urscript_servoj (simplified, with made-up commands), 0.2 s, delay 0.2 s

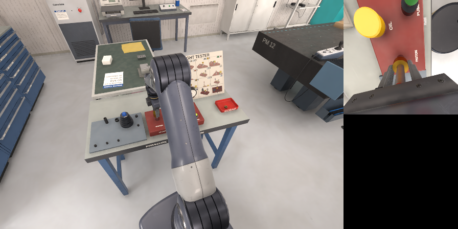R joints 10 53 68 0 59 -95, 602 -94 906, 1 -1 -100, -100 8 -1, 39. Torso joints 526. Camera 13 116 1552, 60 -32 -73, -47 -88 0
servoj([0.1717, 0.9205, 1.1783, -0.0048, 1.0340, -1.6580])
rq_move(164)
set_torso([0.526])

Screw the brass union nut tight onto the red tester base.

servoj([0.1772, 0.9136, 1.1914, 0.0067, 1.0217, -0.6923])
rq_move(187)
